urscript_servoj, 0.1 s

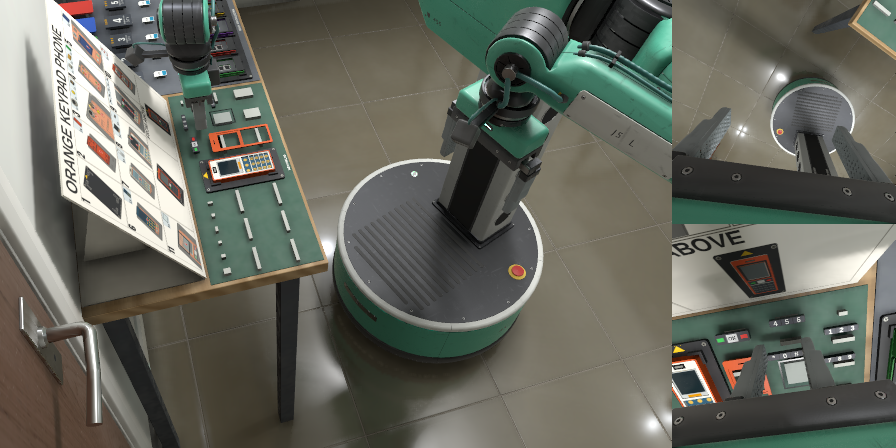R joints 93 48 -108 107 -93 75 -101, 558 -241 34, 0 -1 -100, -34 -94 1, 37. L joints 106 65 -84 132 109 -100 70, 398 268 252, 0 0 -100, 0 -100 0, 110. Torso joints 577. Base. Camera 928 568 893, -40 -43 -81, -79 61 7
servoj([1.6269, 0.8345, -1.8847, 1.8595, -1.6176, 1.3042, -1.7644]) # right
rq_move(169) # right
servoj([1.8468, 1.1276, -1.4621, 2.3106, 1.9024, -1.7503, 1.2202]) # left
rq_move(0) # left
set_torso([0.577])
set_base([0.000, 0.000, 0.0000])

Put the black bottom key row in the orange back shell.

servoj([1.6032, 0.7735, -1.8754, 1.8817, -1.6413, 1.3006, -1.6756]) # right
rq_move(173) # right
servoj([1.8229, 1.1347, -1.4775, 2.3248, 1.8699, -1.7285, 1.2194]) # left
set_torso([0.591])
set_base([0.000, 0.000, 0.0001])
